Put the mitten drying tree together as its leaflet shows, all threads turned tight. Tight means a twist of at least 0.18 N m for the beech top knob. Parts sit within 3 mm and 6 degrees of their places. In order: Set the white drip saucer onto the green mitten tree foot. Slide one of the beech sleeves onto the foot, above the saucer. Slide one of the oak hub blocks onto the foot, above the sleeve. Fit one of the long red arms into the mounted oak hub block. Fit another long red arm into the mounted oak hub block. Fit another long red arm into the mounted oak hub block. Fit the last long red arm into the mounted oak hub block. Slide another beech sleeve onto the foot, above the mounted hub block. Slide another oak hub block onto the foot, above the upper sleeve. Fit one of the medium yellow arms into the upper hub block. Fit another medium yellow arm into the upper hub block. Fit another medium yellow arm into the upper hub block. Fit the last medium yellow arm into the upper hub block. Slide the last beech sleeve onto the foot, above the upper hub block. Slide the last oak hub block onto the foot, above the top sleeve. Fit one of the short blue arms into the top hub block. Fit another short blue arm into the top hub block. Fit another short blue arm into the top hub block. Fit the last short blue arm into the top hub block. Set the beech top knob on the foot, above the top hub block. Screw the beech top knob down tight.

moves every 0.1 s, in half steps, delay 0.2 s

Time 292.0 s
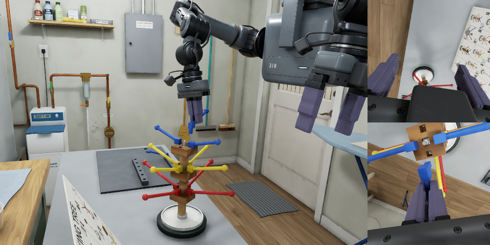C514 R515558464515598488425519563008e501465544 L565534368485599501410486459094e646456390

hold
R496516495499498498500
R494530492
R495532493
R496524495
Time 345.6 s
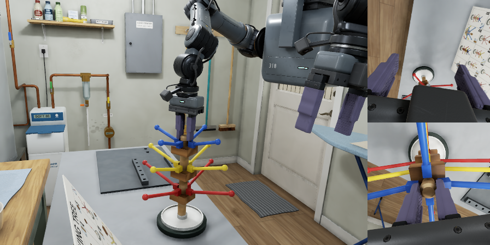C514 R505566453500600500418500557025e516463520 L565534368485599501410486459094e646456390

R501500497500612500500
R499500498500616500500
R500500500500614500500
R500500500500616500500e489526505
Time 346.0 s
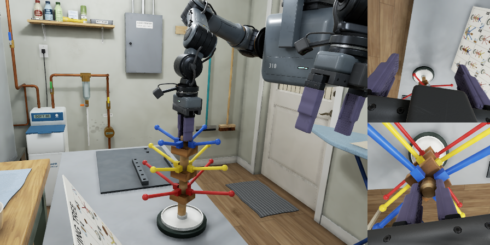C514 R505567452500600500476500597025e512470522 L565534368485599501410486459094e646456390

R500500500500616500500
R500500500500614500500e496510502
R500500500500614500500e502496499
R500500500500614500500e502498499
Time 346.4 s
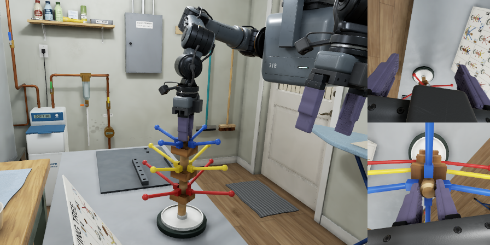C514 R505567452500600500559500580025e510474522 L565534368485599501410486459094e646456390

R500500500500614500500e500502500
R500500500500612500500e500498500
R500500500500600500500
R501500502500578500500e500500500
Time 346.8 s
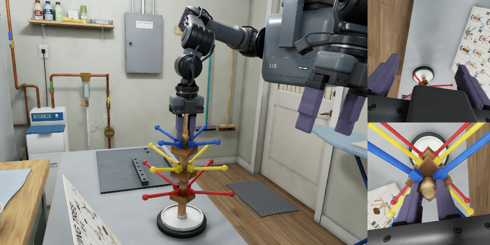C514 R505567452500600500600500508025e511474522 L565534368485599501410486459094e646456390

R501500502500546500500
hold
R502500499
hold
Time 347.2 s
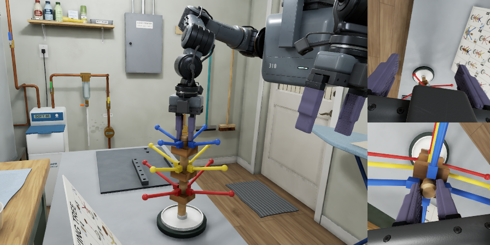C514 R505567452500600500596500472025e511474522 L565534368485599501410486459094e646456390

R502500499500502500525
hold
hold
hold
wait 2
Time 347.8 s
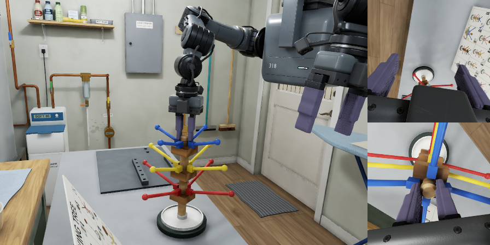C514 R506567452500600500596500472036e511474522 L565534368485599501410486459094e646456390

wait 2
R500498500
R500480500
R503458501e505464507
R512436508e506442515
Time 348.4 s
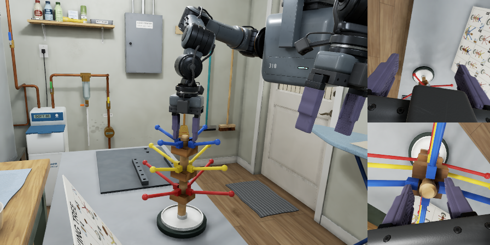C514 R506566452500600500596500471050e511473522 L565534368485599501410486459094e646456390

R524422516e509428522
R531418522e510428528
R534424523e513432529
R529438518e516442522
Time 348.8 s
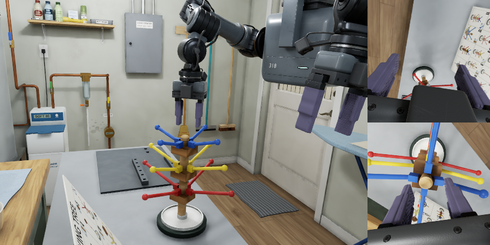C514 R509551455500600500596500471050e512459527 L565534368485599501410486459094e646456390

R521458513e513460514
R510480509
R503494503
hold
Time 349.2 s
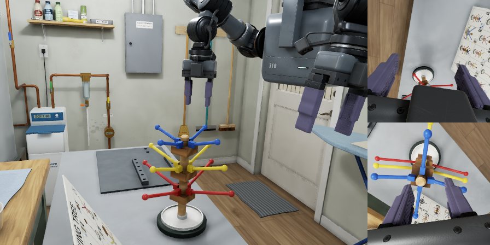C514 R515539458500600500596500471050e515450531 L565534368485599501410486459094e646456390

hold
hold
hold
hold
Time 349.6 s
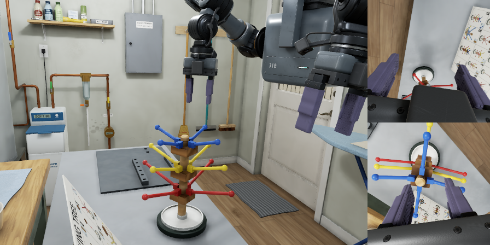C514 R515539458500600500596500471050e515450531 L565534368485599501410486459094e646456390

hold
hold
hold
hold
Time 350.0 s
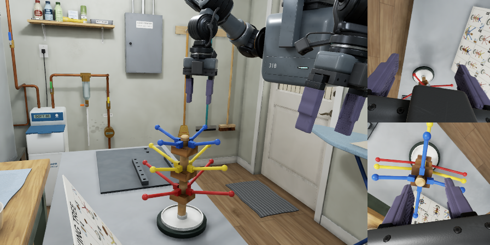C514 R515539458500600500596500471050e515450531 L565534368485599501410486459094e646456390

done
